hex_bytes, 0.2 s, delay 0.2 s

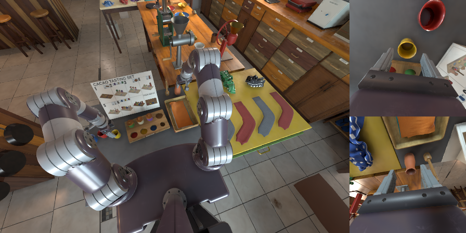R 56 655 641, -10 94 33, -96 0 -29, 66. L -433 758 308, 0 100 1, -37 -1 93, 73. Base. Camera 845, 0 87 49, 100 0 0

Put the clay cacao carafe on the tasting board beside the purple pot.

74681689A7FB82180445080080080080080080038C800800800
